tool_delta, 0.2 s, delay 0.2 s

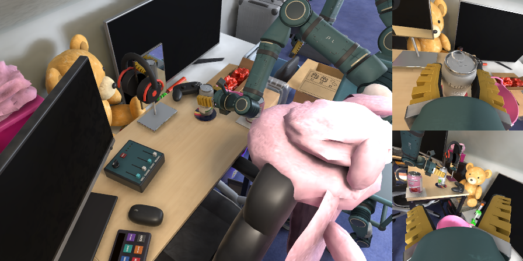R 373 649 1124, -92 9 -38, -38 -42 82, 87. L 40 730 875, -69 28 67, 70 0 72, 53. Camera 1586, 0 73 68, 100 0 0

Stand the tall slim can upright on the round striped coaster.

R500500500 L498500501500500500535
